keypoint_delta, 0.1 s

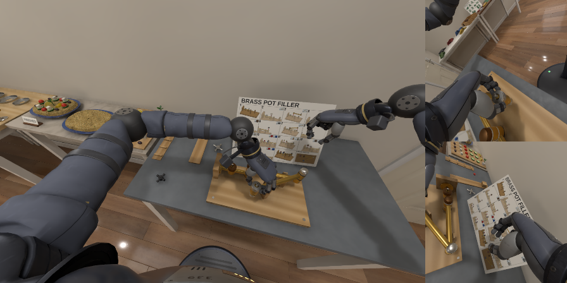R 375 367 356, 0 100 0, -59 0 81, 22, tips 15 29 124, 23 66 126, 7 65 125, -10 40 66, -22 39 60. L 153 467 222, 0 100 0, -80 0 60, 26, tips 19 -26 124, 23 -69 125, 5 -66 124, -10 -41 57, -22 -41 51. Base. Camera 609, 0 74 68, 100 0 0

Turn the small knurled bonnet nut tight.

R500500500t500500500i500500500m500500500r500500500l500500500 L500500499516500495484500505t497471490i499515496m500512495r499499499l500500500 B500500500
